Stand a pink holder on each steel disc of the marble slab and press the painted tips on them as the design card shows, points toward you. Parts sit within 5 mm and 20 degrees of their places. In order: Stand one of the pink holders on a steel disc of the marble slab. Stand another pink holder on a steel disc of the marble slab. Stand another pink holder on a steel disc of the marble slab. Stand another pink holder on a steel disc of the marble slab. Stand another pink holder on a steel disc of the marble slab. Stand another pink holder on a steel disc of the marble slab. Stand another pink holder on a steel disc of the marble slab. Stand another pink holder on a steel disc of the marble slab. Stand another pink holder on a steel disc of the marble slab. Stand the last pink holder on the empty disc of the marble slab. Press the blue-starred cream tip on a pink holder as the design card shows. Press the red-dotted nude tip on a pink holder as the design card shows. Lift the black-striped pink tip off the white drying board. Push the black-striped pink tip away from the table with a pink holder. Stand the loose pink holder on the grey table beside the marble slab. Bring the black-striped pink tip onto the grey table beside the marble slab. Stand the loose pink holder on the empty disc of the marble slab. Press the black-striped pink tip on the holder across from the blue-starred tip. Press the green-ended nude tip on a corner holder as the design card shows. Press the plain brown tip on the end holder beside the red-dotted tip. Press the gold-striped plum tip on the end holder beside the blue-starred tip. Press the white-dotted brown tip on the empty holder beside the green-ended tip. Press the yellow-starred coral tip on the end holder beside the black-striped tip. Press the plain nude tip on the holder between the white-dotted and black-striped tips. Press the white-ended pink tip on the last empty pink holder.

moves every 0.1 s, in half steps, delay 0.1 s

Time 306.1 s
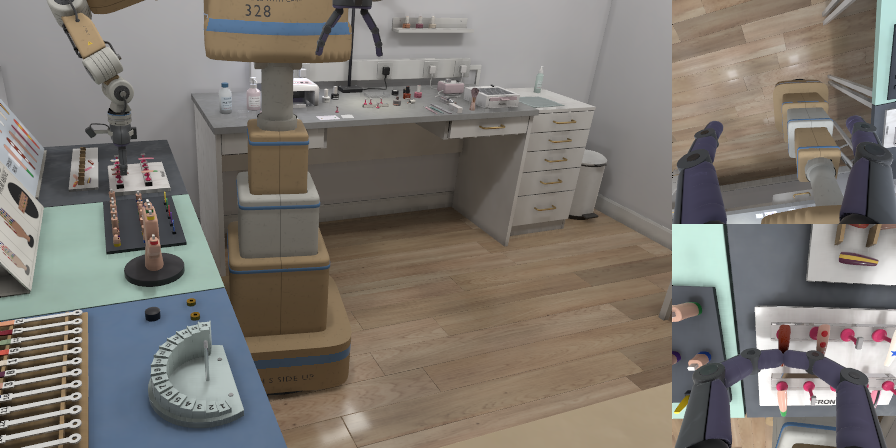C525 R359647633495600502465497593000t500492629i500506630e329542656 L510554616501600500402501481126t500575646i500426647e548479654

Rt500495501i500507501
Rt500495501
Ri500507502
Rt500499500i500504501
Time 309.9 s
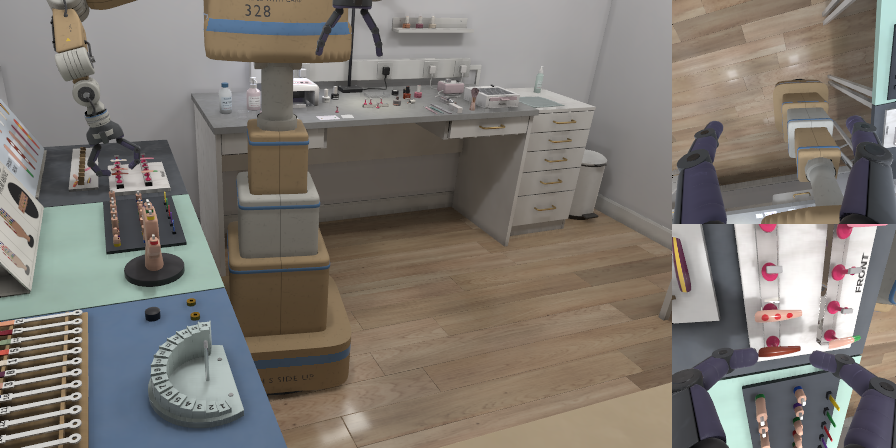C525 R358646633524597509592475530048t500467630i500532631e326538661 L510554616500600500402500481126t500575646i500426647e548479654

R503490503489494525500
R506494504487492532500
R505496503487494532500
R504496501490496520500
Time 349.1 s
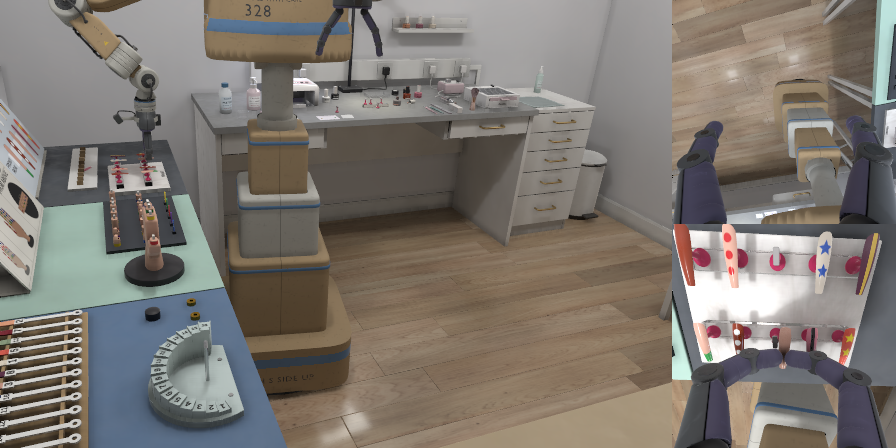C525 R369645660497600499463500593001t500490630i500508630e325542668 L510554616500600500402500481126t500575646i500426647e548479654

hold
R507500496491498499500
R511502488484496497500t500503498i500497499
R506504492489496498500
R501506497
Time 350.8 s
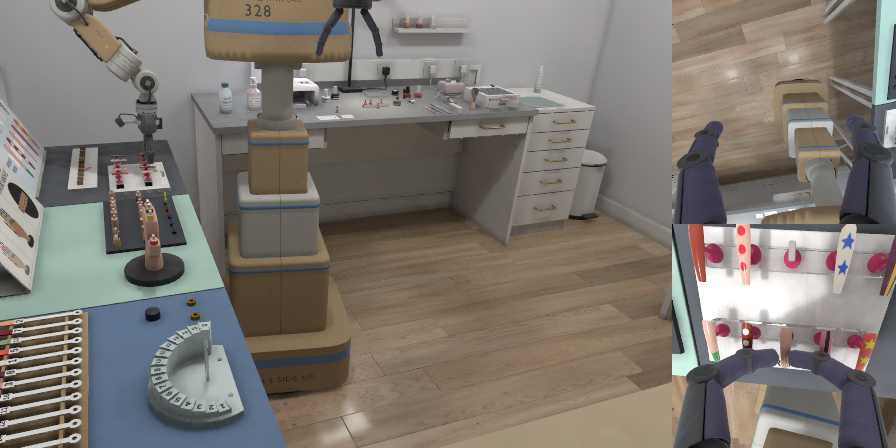C525 R370648657499600491462508592008t500487630i500511630e324542669 L510554616500600500402500481126t500575646i500426647e548479654

R501480502502538499500t500484501i500519501
R500484500504572499500t500482500i500519500
R498490501504586499500i500513500e507506483
R498494501504590499500
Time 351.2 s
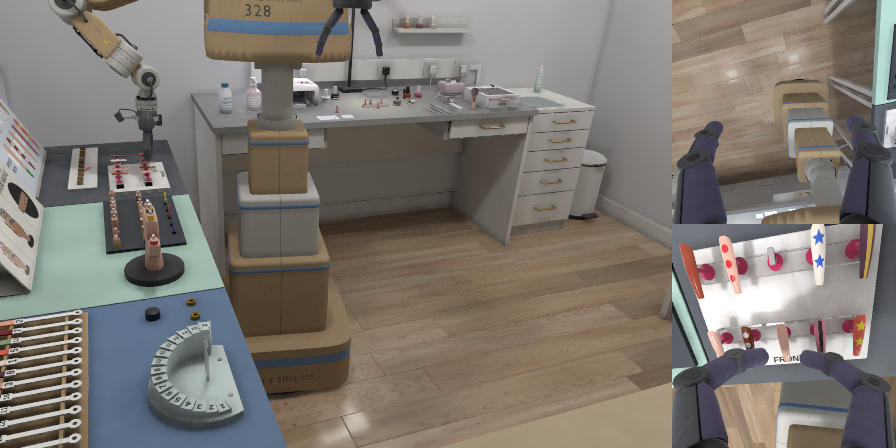C525 R370645658497600493487507599036t500474631i500526631e324542669 L510554616501600500402500481126t500575646i500426647e548479654

R498498501505590496500t500498500
R498500501503592497500
R498500501503592495500
R498500501503588495500
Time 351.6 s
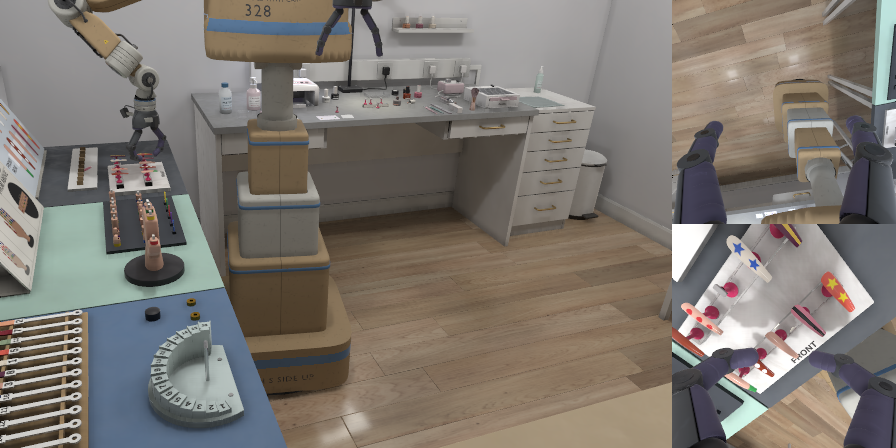C525 R369644657497600498552503585047t500468630i500531631e325542666 L510554616501600500402501481126t500575646i500426647e548479654

R498500501501580496500
R499500503499568496500
R499500503499540498500
hold
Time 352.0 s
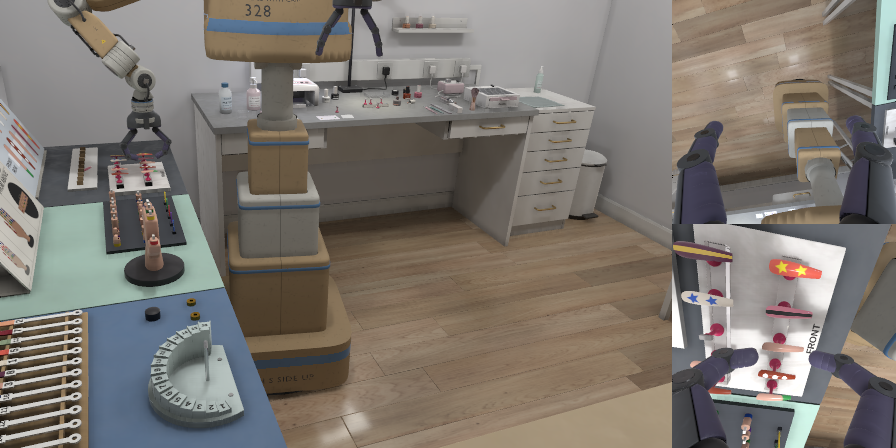C525 R369645657500600500591500542047t500468630i500531631e324541667 L510554616500600500402500481126t500575646i500426647e548479654

hold
hold
R512496504
R522496508
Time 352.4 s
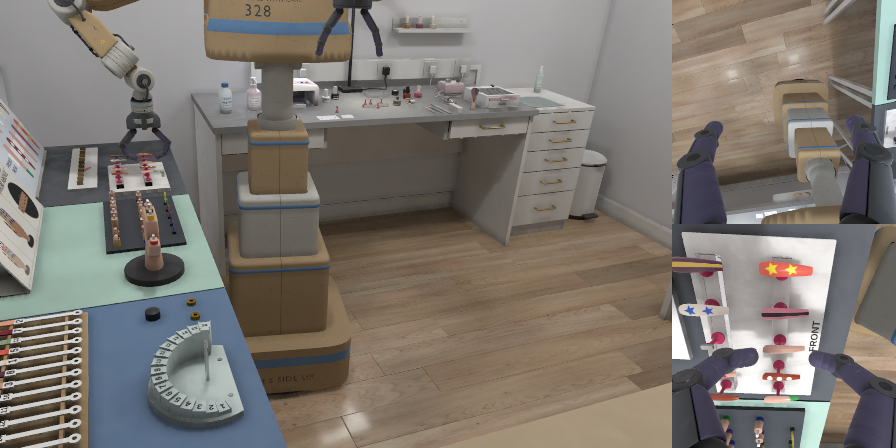C525 R368645657500600500593500536047t500468630i500531631e324541667 L510554616500600500402500481126t500575646i500426647e548479654

R525500511
R525504513
R518508509
R508508506
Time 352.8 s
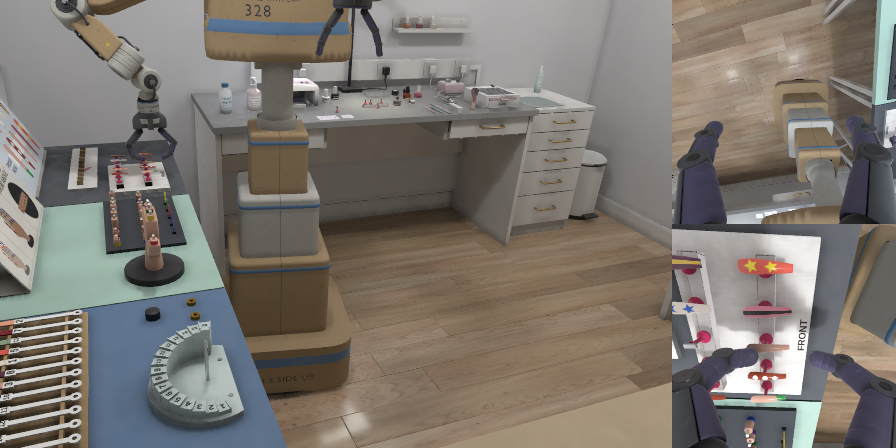C525 R373646659500600500593500536047t500468630i500531631e326545667 L510554616500600500402500481126t500575646i500426647e548479654

R501500504
R497488503t500505500i500494500
R479480505500504500500t500511500i500488500
R455474511500510500500i500488500
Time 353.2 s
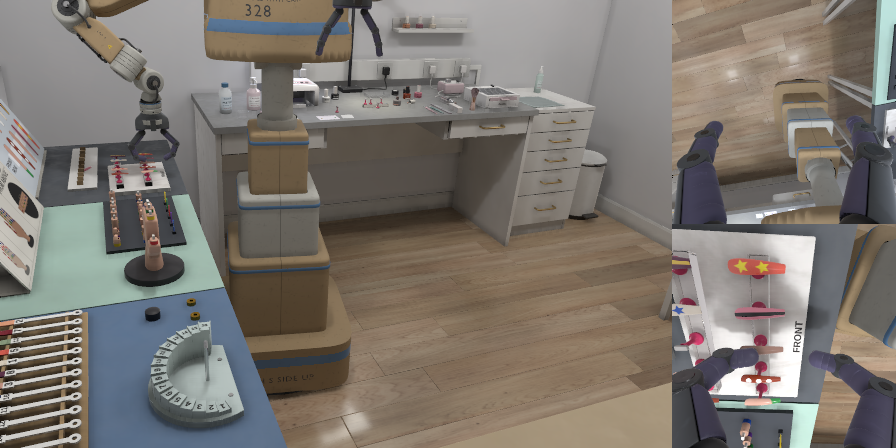C525 R374646659500600500593500537045t500469630i500531631e326546667 L510554616500600500402500481126t500575646i500426647e548479654

R422474520500516500500t500509500
R399478526500520500500t500500499i500498498
R387484528499524498500t500499500i500496500
R384492526499524498500t500500501
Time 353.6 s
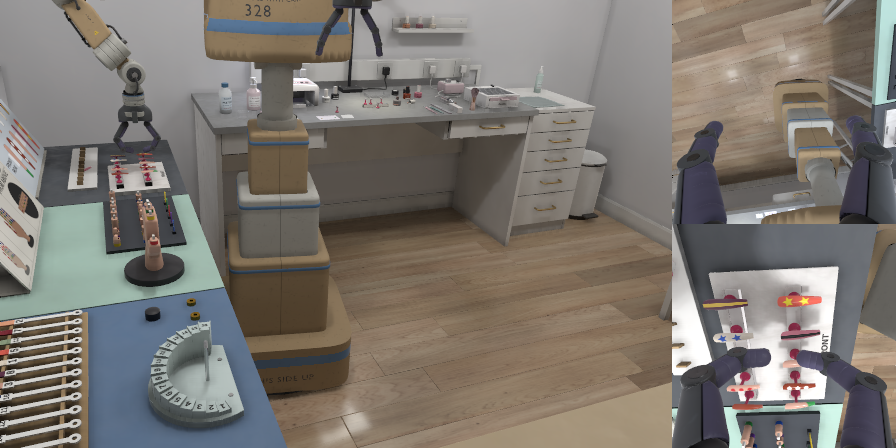C525 R358642663499600501597500526023t500480630i500519630e321529670 L510554616500600500402500481126t500575646i500426647e548479654

R382502525498524501500t500503501
R386516526498522501500t500505500
R404536522500518500500t500501499i500498499
R418552519500516500500t500502499i500495498
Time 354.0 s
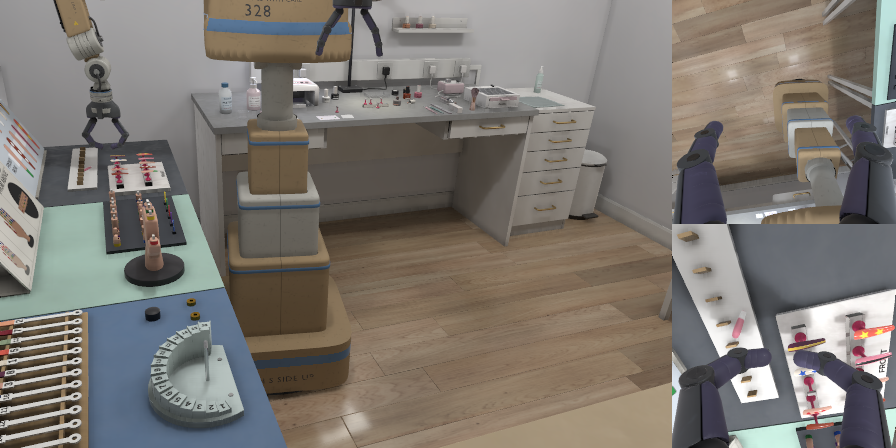C525 R334643668500600500600500509019t500481630i500516631e320518671 L510554616500600500402500481126t500575646i500426647e548479654

R452554514498512501500t500500499i500498499
R480542509t500502499i500497499
R495522504t500502501i500502501
hold
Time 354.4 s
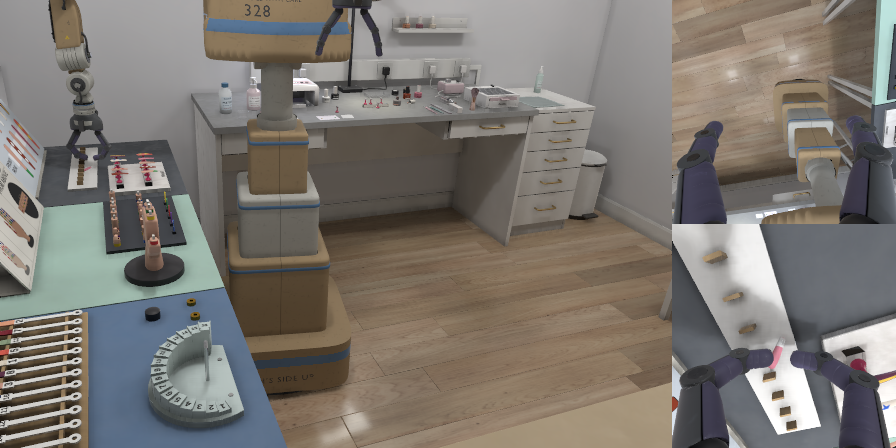C525 R322654671501600500600499501015t500482629i500513629e320527673 L510554616500600500402500481126t500575646i500426647e548479654

hold
hold
R501510502
R500522500500502500500
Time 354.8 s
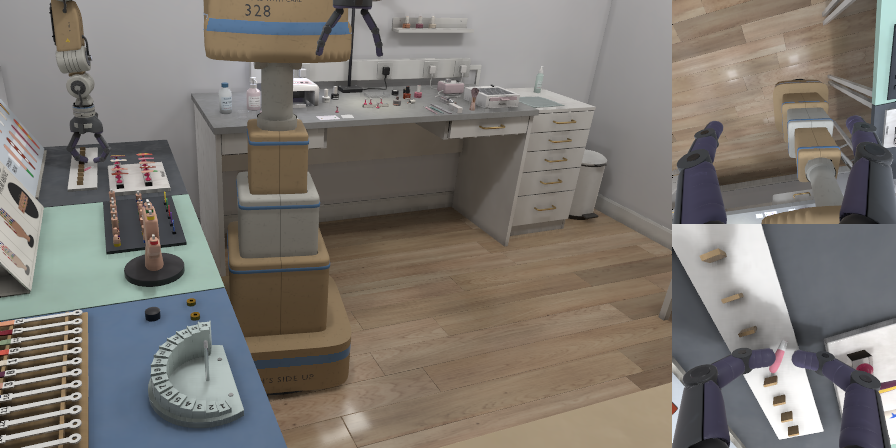C525 R322655671500600500600500501015t500484630i500515630e320528673 L510554616500600500402500481126t500575646i500426647e548479654

R500520500
R500508500t500505500i500495501
Ri500495500
hold
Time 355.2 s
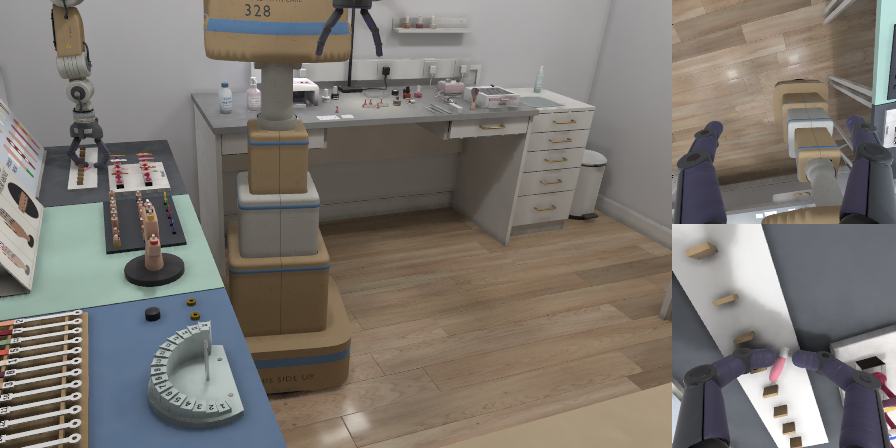C525 R321659670500600500600500500013t500485630i500515631e320532673 L510554616500600500402500481126t500575646i500426647e548479654

Rt500504500i500495500
Ri500495500
Rt500503500i500495500
Rt500504500i500495500
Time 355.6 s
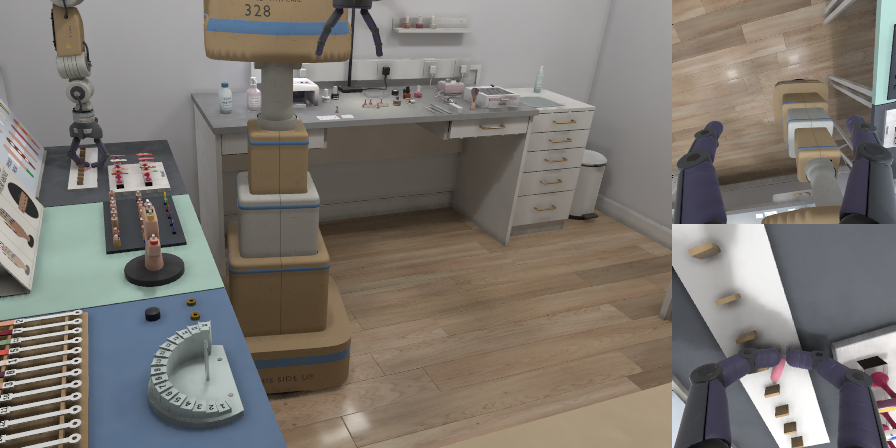C525 R321659670500600500600500500003t500489630i500509631e320532673 L510554616500600500402500481126t500575646i500426647e548479654

Rt500501499i500498499
R503500503500498500500t500502498i500496497
R499500509500486500500
R494498513500470500500t500504498i500495497
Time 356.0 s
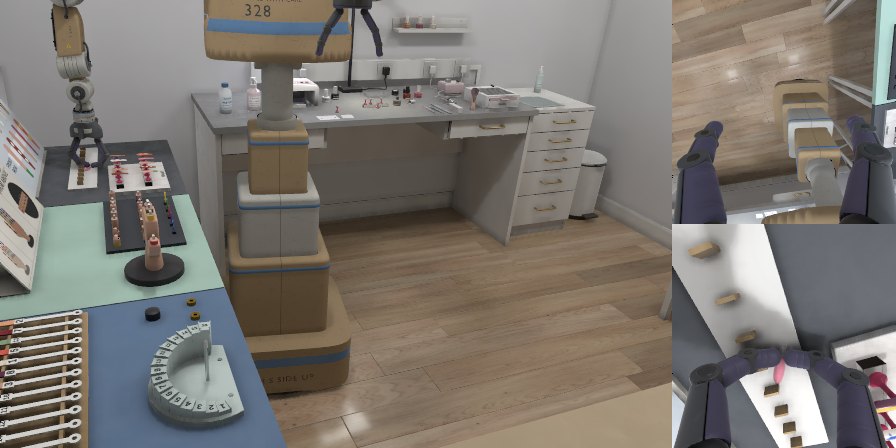C525 R321659670500600500600500501002t500489630i500507630e320532673 L510554616500600500402500481126t500575646i500426647e548479654

R489498518500460500500
R488498521501456502500
R491498518501464502500
R494498513500476500500t500502499i500496499
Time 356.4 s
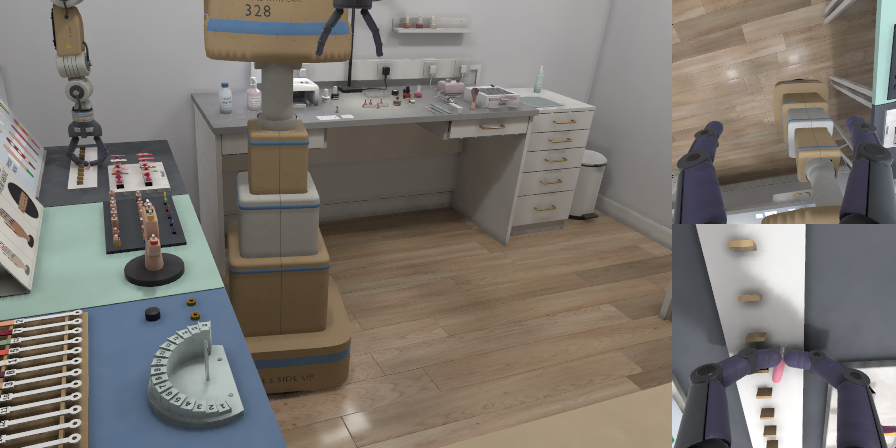C525 R319658673500600500596500529002t500489630i500508630e320532674 L510554616500600500402500481126t500575646i500426647e548479654

R497498509500486500500t500501500i500499500
Rt500499500i500501500
Rt500497500i500503500
Rt500496500
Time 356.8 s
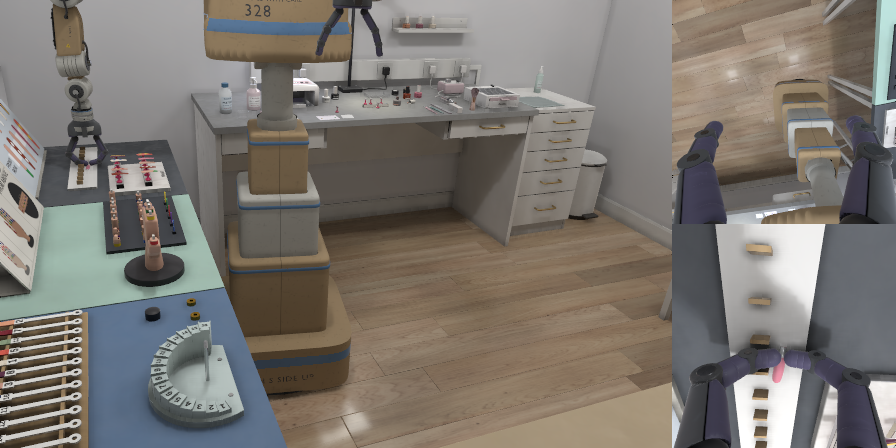C525 R319659674500600500593500537002t500489630i500508630e320532674 L510554616500600500402500481126t500575646i500426647e548479654

Rt500497500i500503500
hold
Rt500499500
R501496502
R501492502
R503486501t500499500i500503500
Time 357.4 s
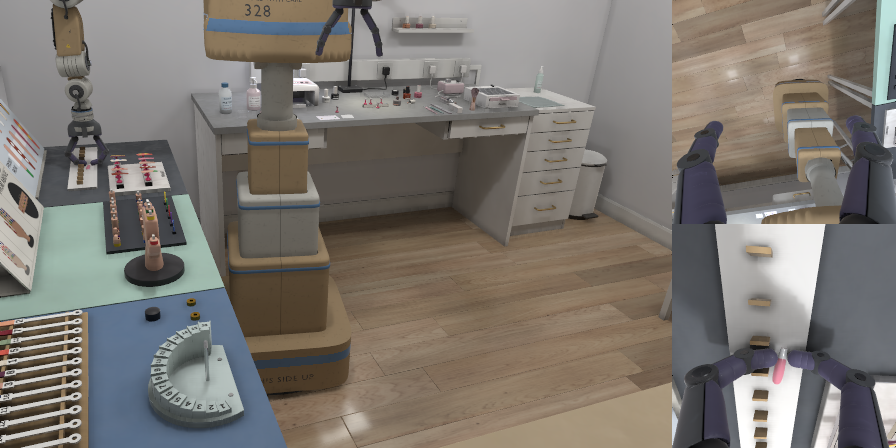C525 R318659674500600500593500537009t500486630i500511630e320532674 L510554616500600500402500481126t500575646i500426647e548479654

R504484494i500504500
R506484487
hold
hold
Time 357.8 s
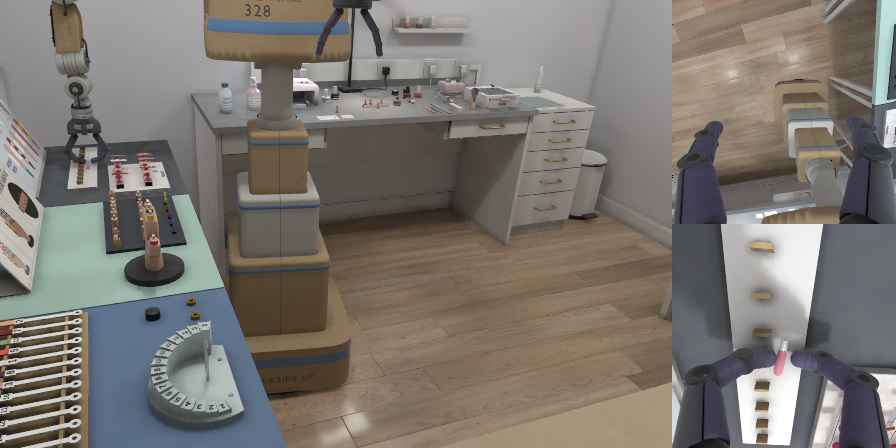C525 R319656673500600500593500537013t500485630i500514630e320529673 L510554616500600500402500481126t500575646i500426647e548479654

hold
R500506500500526500500
R499514498500546500500
R500512500500538500500
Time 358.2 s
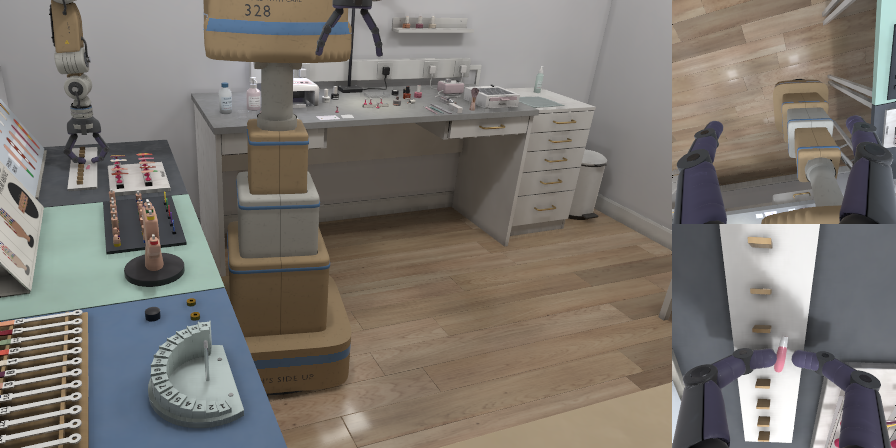C525 R319657672500600500595500531013t500485630i500515630e320530673 L510554616500600500402500481126t500575646i500426647e548479654

R501506502t500506500i500495500
R501502502500504500500
hold
Rt500503500i500495500
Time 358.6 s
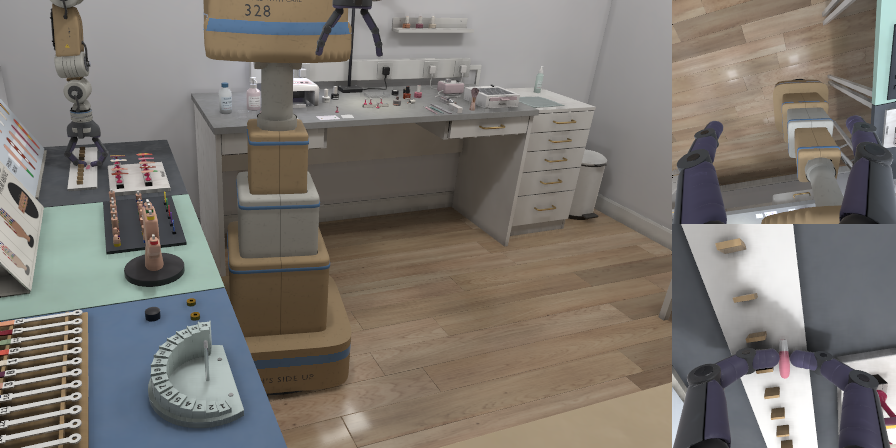C525 R319659672500600500599500514007t500489630i500512630e320532674 L510554616500600500402500481126t500575646i500426647e548479654

Rt500503500
Ri500496500
Rt500499499i500498499
Rt500500499i500496498
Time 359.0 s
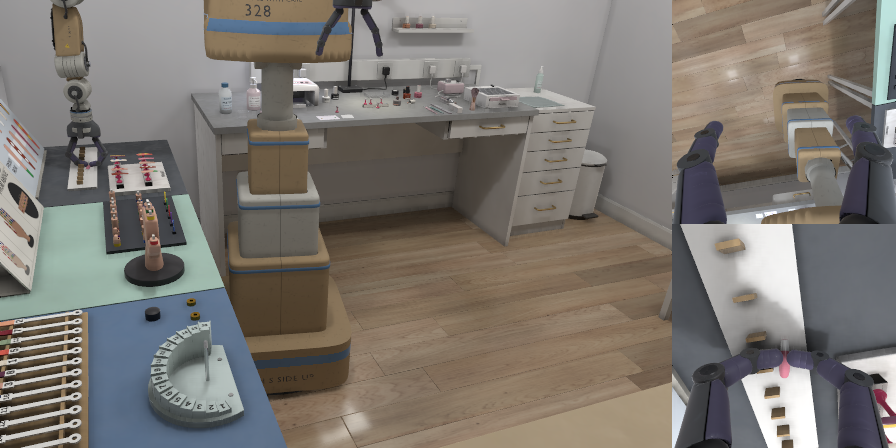C525 R319659672500600500599500514002t500491630i500510631e320532674 L510554616500600500402500481126t500575646i500426647e548479654

R501498502
R501494502t500502499
R503486501
R509466497498510501500
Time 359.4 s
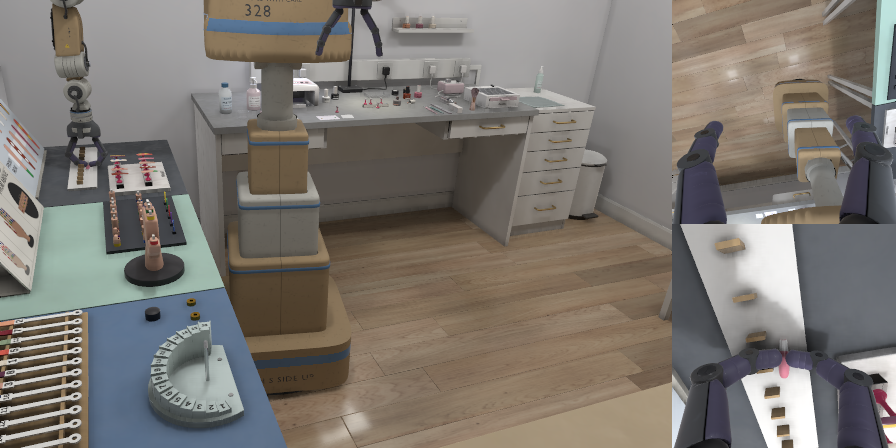C525 R319659672500600500599500514002t500490629i500509630e320532674 L510554616501600500402501481126t500575646i500426647e548479654

R520448491498524501500
R542446480498548501500
R559454469497566499500
R568464464497578499500
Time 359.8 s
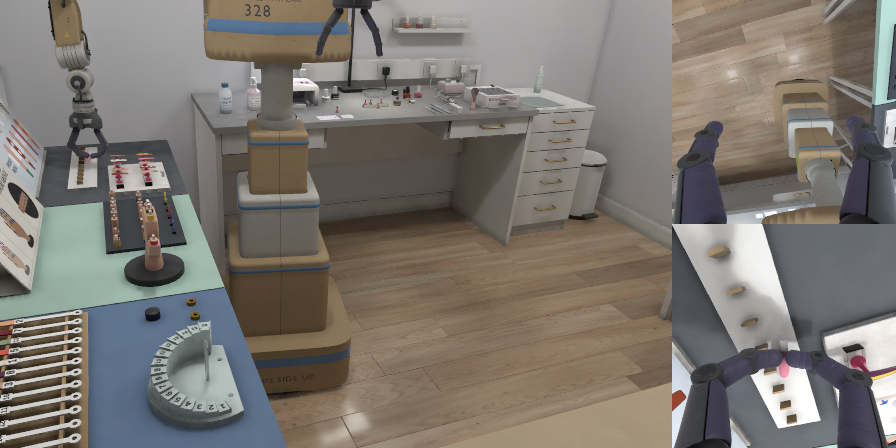C525 R323650669499600499600501495002t500490629i500509630e320523672 L510554616501600500402501481126t500575646i500426647e548479654

R570472464498580501500
R572480463498582501500
R572486463498582501500
R568494464498578501500
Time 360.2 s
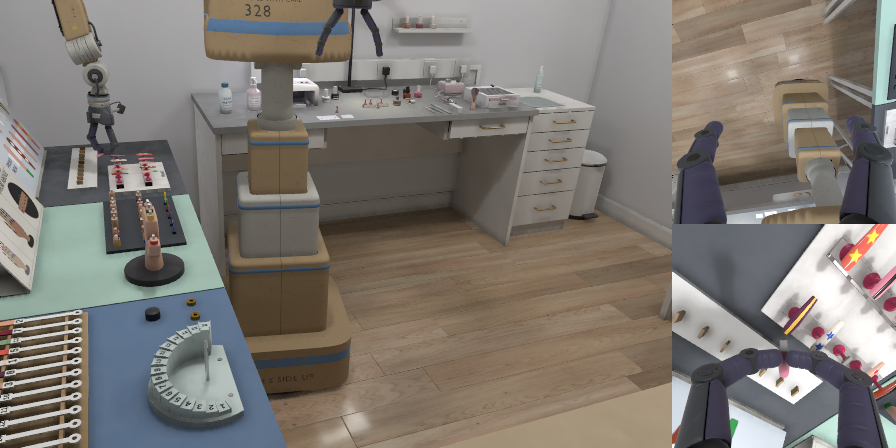C525 R338644661498600498581500441002t500490629i500509630e320521671 L510554616501600500402501481126t500575646i500426647e548479654

R561498469498570501500
R544506479500550500500
R529510486500534500500
R515506495500518500500
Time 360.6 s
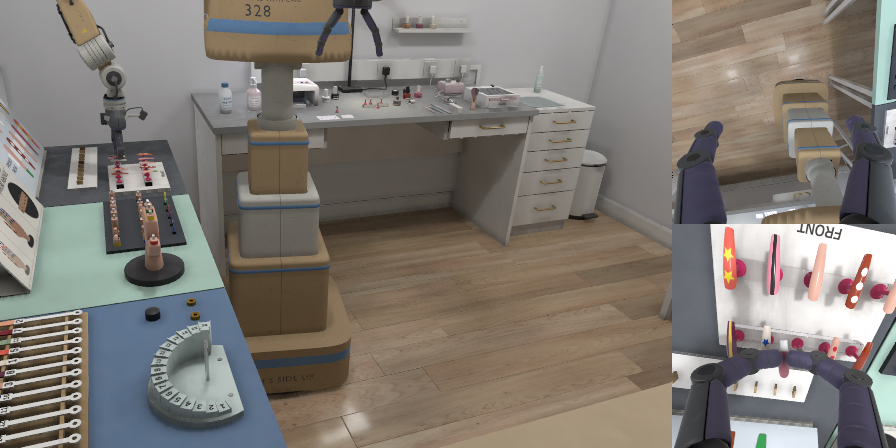C525 R350644654497600498543500410002t500490629i500509630e321529669 L510554616500600500402501481126t500575646i500426647e548479654

R506500498
R501498502
hold
R501498502
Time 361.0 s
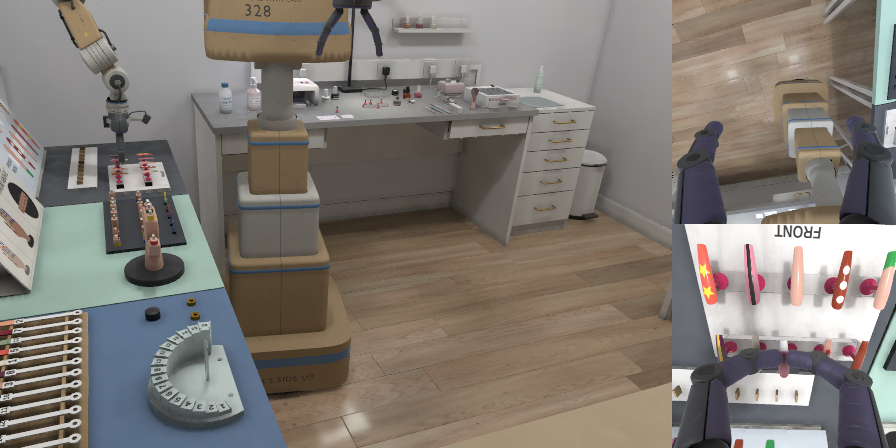C525 R351645653497600499536500407002t500490629i500509630e321531669 L510554616500600500402500481126t500575646i500426647e548479654

R502500493503504501500
R503502484508510504500
R502504487
R501506496
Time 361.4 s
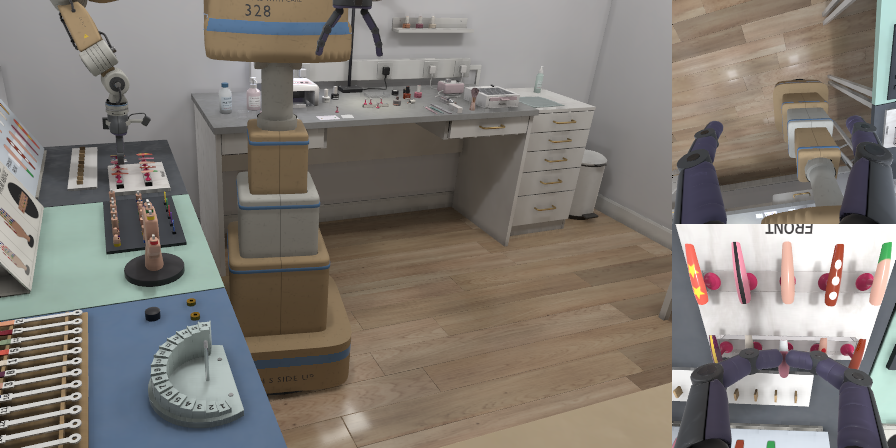C525 R352646651496600502532503405002t500490629i500509630e322534668 L510554616500600500402500481126t500575646i500426647e548479654

R501506502
R501504504
Rt500501500i500499500
Rt500499500i500501500
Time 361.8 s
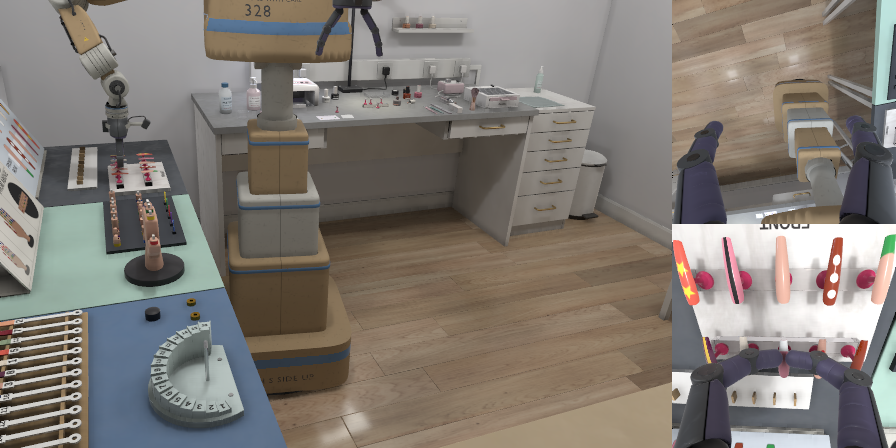C525 R352648650495600502532504405002t500490629i500509630e323536668 L510554616500600500402500481126t500575646i500426647e548479654

Rt500496500i500503500
hold
R501498502t500498500i500503500
hold
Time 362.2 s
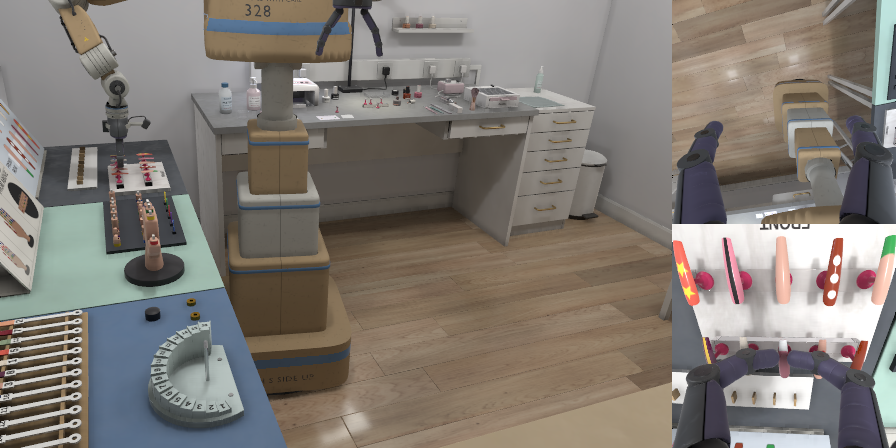C525 R352648650495600502532504405007t500487630i500511630e323536668 L510554616500600500402500481126t500575646i500426647e548479654

hold
R503496501i500502501
R503488501
R501482502500494500500t500495500i500508501
R499480503499464498500t500483501i500518500
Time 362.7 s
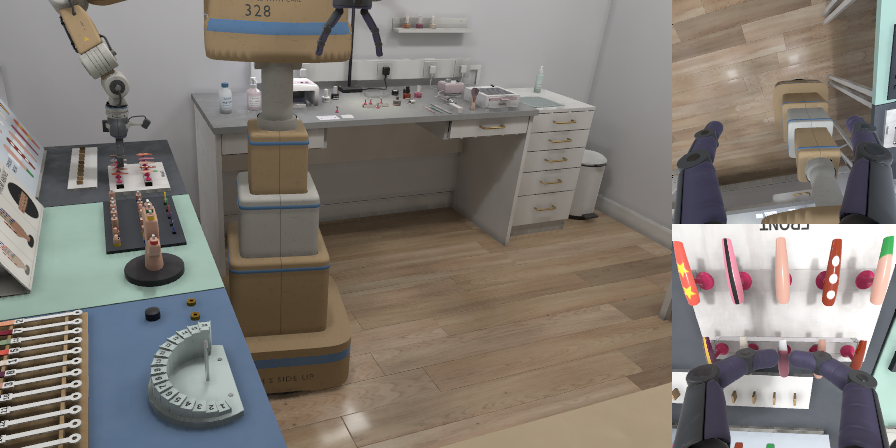C525 R352647650495600502532504405009t500487630i500513630e322536668 L510554616500600500402500481126t500575646i500426647e548479654

R499484503499428498500t500481500i500518500
R499490503499410498500t500486500
R499494503499408498500
R499496503501408497500
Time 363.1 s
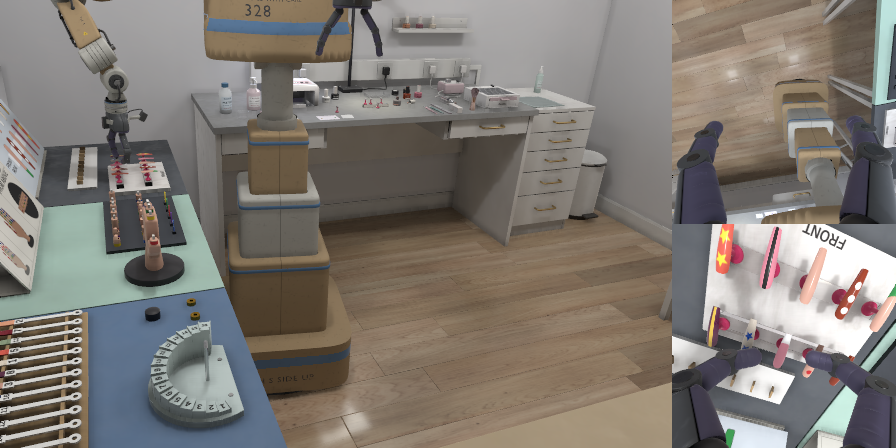C525 R351644650496600500569503428044t500469630i500530631e322532668 L510554616500600500402500481126t500575646i500426647e548479654

R499498503501408497500
R498500501501408497500
R498500501501408497500
R498500501501416497500
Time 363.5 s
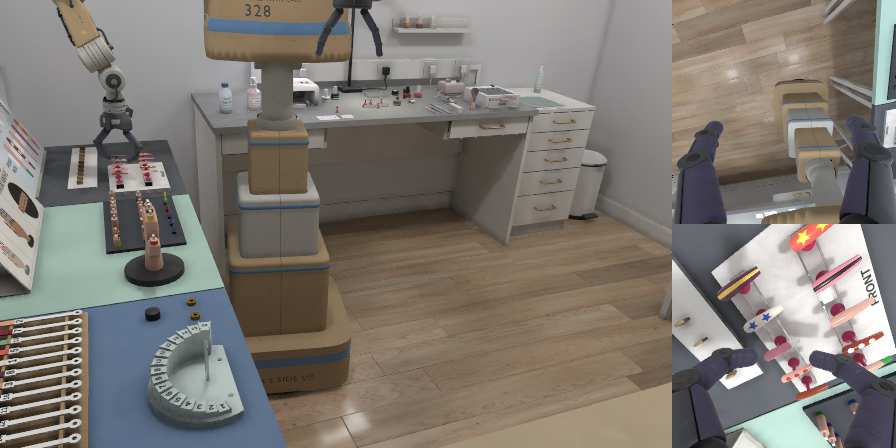C525 R351645650499600499599501487048t500467630i500532631e321531669 L510554616500600500402500481126t500575646i500426647e548479654

R499500503502432499500
R501498502502460499500
hold
hold
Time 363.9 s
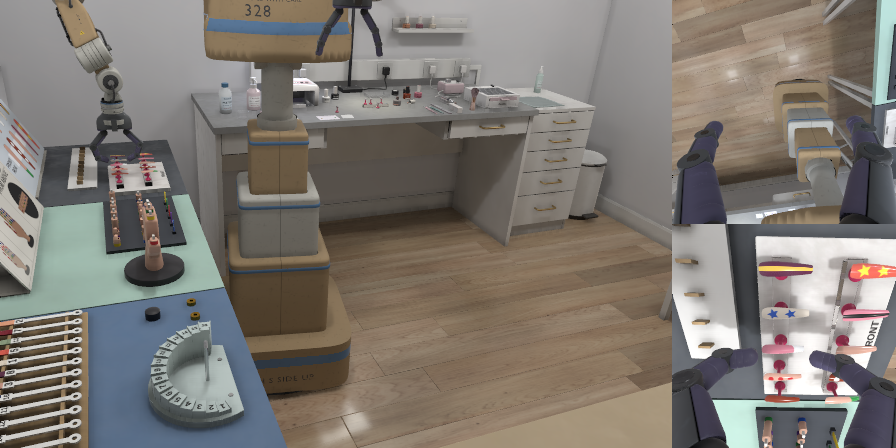C525 R350645650500600500593500536048t500467630i500532631e321530669 L510554616500600500402500481126t500575646i500426647e548479654

hold
R501498502504500488500
R501498502510498473500
R498500501513498468500
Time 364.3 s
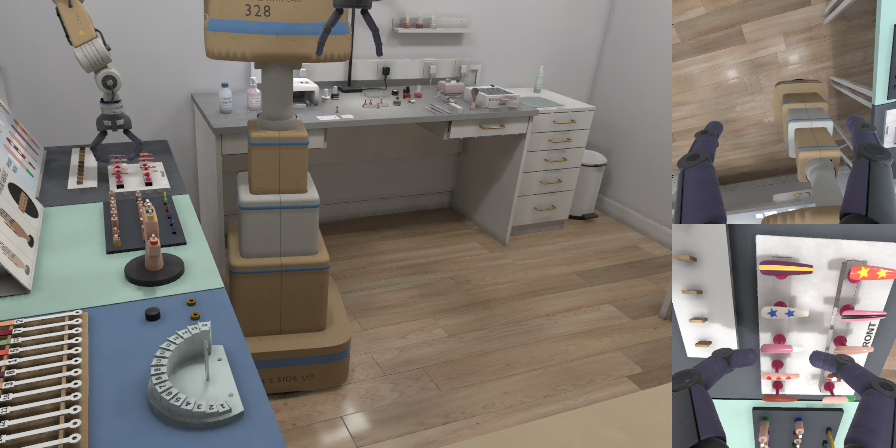C525 R351645650504600502593496536048t500467630i500532631e321530669 L510554616500600500402500481126t500575646i500426647e548479654

R500502500513500468500
R500502500508500480500
R503502501502500493500
hold
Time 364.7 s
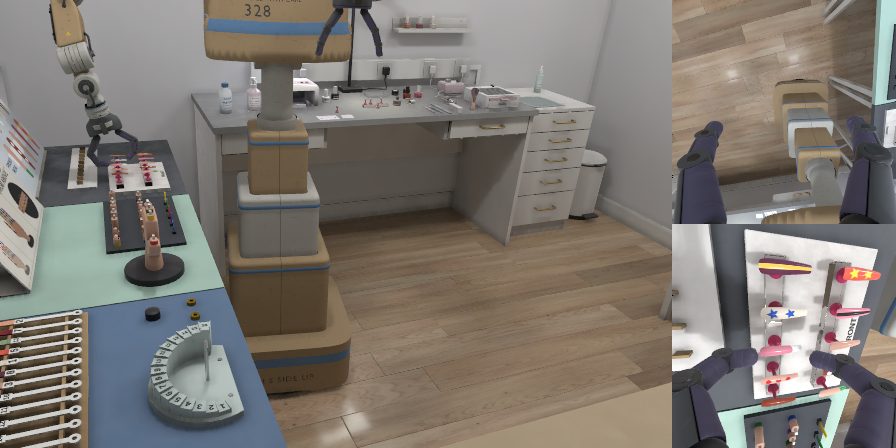C525 R351646650524597510590475536048t500467630i500532631e321530668 L510554616500600500402500481126t500575646i500426647e548479654

R504498505
hold
R503498503
hold
